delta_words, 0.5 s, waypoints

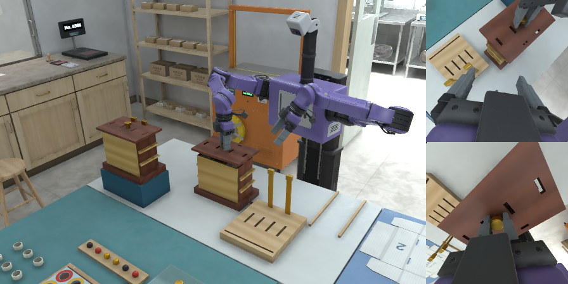R 27 765 1510, 1 100 0, -38 0 93, 27. L 233 697 1449, -55 83 1, 1 -1 100, 94. Base. Camera 1009, -1 44 90, 100 3 0

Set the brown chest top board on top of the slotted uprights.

R right 1 down 15 tipaway 0 close 27 L right 0 open 1 B500500500
